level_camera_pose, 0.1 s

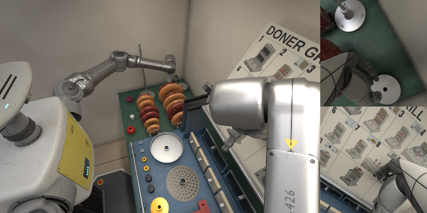R 215 388 209, 0 100 0, 96 0 28, 104, tips 9 -10 133, 25 112 135, 7 113 135, -11 113 131. L 104 805 966, 66 68 32, 61 -73 30, 23, tips 15 -31 134, 26 -70 135, 7 -70 135, -11 -43 71. Base. Camera 899, -3 75 66, 100 4 0
R554597302500600500596500528104t500500500i500500500m500500500r500500500 L526701492566568532561427530023t500500500i500500500m500500500r500500500 B500500500

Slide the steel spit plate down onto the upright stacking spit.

L526702492566568532561427530023t500501500m500501499
